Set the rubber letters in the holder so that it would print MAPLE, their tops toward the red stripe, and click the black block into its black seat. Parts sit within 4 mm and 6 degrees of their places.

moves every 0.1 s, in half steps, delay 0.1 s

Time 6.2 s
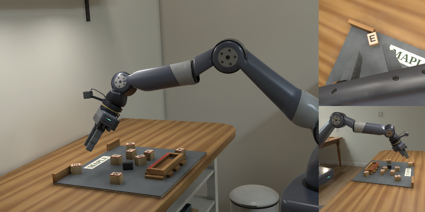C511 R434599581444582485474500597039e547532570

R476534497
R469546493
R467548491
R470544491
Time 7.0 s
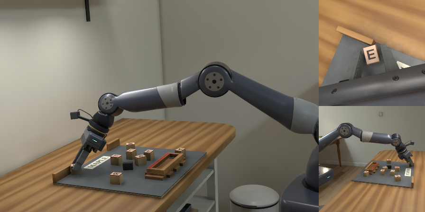C511 R423615579444582486476500597036e536549570

R501498501
hold
hold
hold
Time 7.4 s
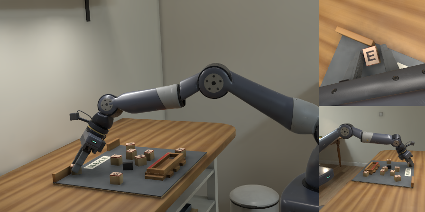C511 R422615579444582486476500597036e536549570

R503498500500500500478
hold
hold
hold
hold
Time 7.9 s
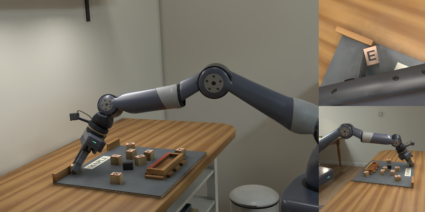C511 R422615579444582486476500597023e536549570

hold
R503492500
R503482500
R503462500500498500500
R503436500
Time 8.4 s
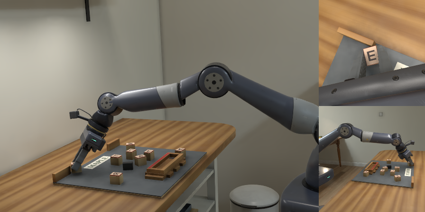C511 R422613579445582486476500597023e536549570

R513434498500490500500
R528452493499476501500
R548474490499460501500
R566486488500442500500
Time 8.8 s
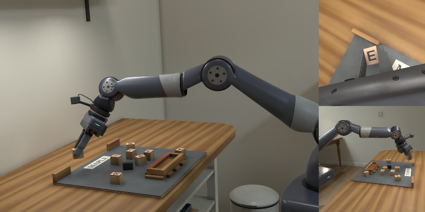C511 R426602578446582479463500593023e539544571

R577494485500432500500
R579498483499432499500
R570500484499442499500
R553502490499456501500
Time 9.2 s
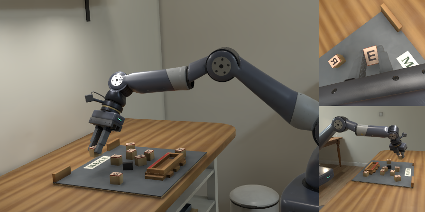C511 R442601574463582457424500565023e544538575

R534514493499472501500
R516532498500486500500
R506548500
R504556501
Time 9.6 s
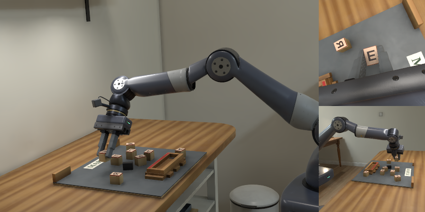C511 R448606573471582450414500550023e544538577

R503548500
R501528501
R501510501
hold
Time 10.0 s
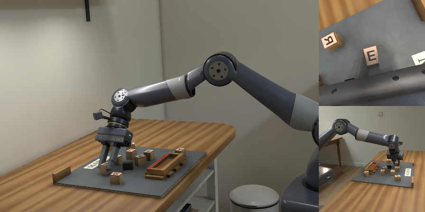C511 R448615573471582450414500551023e542541577

hold
R503498500
hold
R503498500500500500520
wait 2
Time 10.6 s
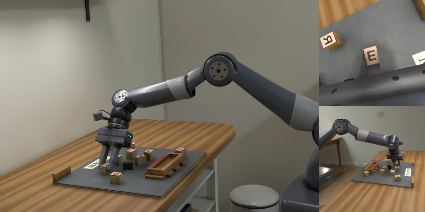C511 R448615573471582450414500551029e542542577

hold
hold
hold
R501492501
R501482501
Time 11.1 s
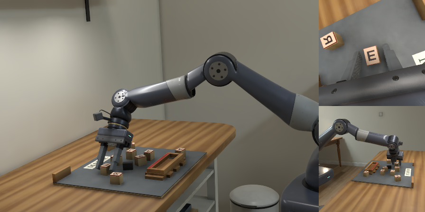C511 R448615573471582450414500551043e542542577

R503462500500502500500
R503438500500506500500
R504434498500516500500
R507454498500534500500
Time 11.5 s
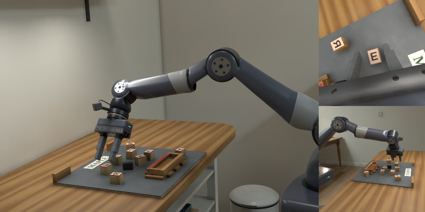C511 R448605573469582452416500554043e544538577

R508474497499550501500
R511488497499564501500
R511498497500572500500
R513500498500572500500
